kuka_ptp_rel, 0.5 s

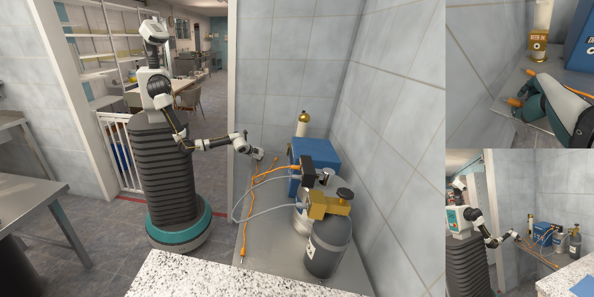R joints 14 10 84 29 -49 29, 575 -226 24, 25 59 -77, 92 -39 0, 14, tips 15 26 124, 15 68 125, 7 43 74, -10 40 66, -21 39 60. Torso joints 392. Base. Camera 101 -1275 711, 19 85 -49, 97 -23 -1

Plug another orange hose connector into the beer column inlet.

PTP_REL {A1 0.68, A2 -1.10, A3 -1.96, A4 -0.56, A5 1.13, A6 -0.81}
GRIP(14.3)
